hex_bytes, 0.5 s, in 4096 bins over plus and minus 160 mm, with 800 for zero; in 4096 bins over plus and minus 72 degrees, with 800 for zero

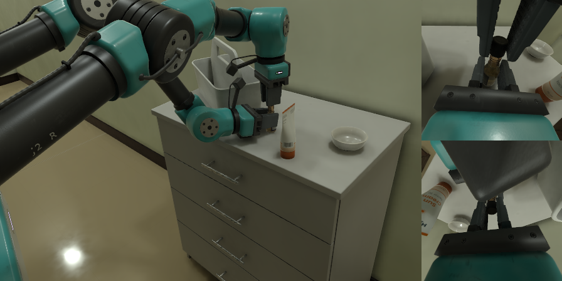R 126 377 825, 0 100 0, -28 0 96, 20. L 124 433 824, 94 14 31, 31 -1 -95, 27. Camera 476, -5 51 86, 100 9 0

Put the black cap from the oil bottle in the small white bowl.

6C167871C7E37CA7FEFFF800800800800800800FFF
